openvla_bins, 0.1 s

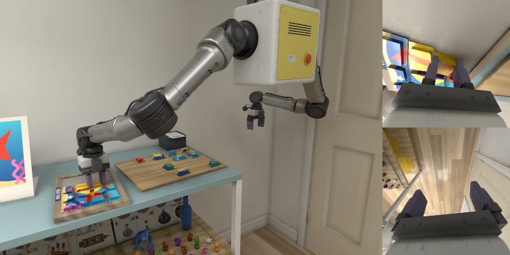R 389 -9 1531, 2 97 23, 77 -16 62, 94. L -346 198 921, 2 97 23, 81 -15 57, 34. Base. Camera 1287, -2 -97 -23

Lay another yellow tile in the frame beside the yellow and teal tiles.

128 128 128 128 128 128 255 128 128 128 128 128 128 132 128 128 128
